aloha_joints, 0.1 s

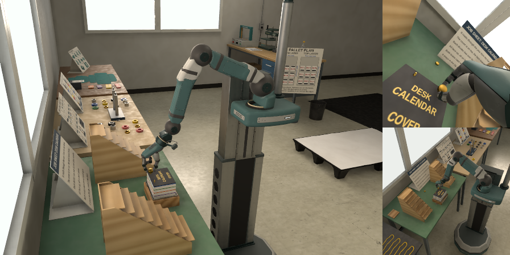R joints 95 58 107 -22 0, 31 -550 967, 0 0 -100, -8 -100 0, 9, tips 16 30 124, 16 63 126, 7 45 63. Torso joints 878. Base. Camera 1361 -820 1750, -87 31 -38, 33 94 2
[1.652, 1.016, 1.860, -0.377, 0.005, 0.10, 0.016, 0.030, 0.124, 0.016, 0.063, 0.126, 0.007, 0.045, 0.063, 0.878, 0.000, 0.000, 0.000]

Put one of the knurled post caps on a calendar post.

[1.651, 1.027, 1.855, -0.382, 0.005, 0.00, 0.018, 0.042, 0.120, 0.017, 0.051, 0.122, 0.007, 0.045, 0.063, 0.878, 0.000, 0.000, 0.000]
